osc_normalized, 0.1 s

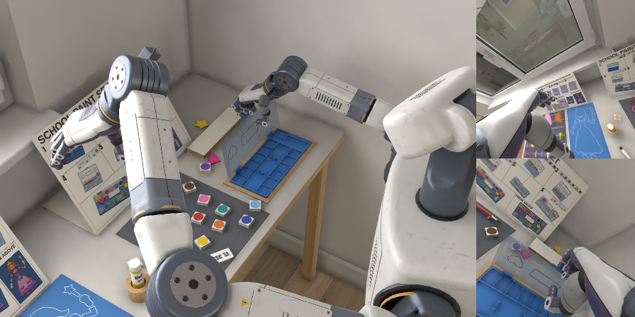R 474 -617 118, 0 0 -100, 94 -34 0, 19, tips 17 24 106, 17 71 108, 6 44 74, -10 40 66, -21 39 60. L 625 -10 518, 0 0 -100, -100 0 0, 96, tips 15 12 123, 21 -106 124, 4 -106 125, -13 -107 122, -28 -104 102. Base. Camera 204 746 1310, 16 -70 -69, -98 -21 -1

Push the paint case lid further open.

[-0.062, 0.024, 0.011, 0.000, 0.000, 0.000, 0.61, 0.000, 0.000, 0.000, 0.000, 0.000, 0.000, 0.000, 0.000, 0.000, 0.000, 0.000, 0.000, 0.000, 0.000, 0.000, 0.000, 0.000, 0.000, 0.000, 0.000, 0.000, -1.00, 0.000, 0.000, 0.000, 0.000, 0.000, 0.000, 0.000, 0.000, 0.000, 0.000, 0.000, 0.000, 0.000, 0.000, 0.000, 0.000, 0.000, 0.000]
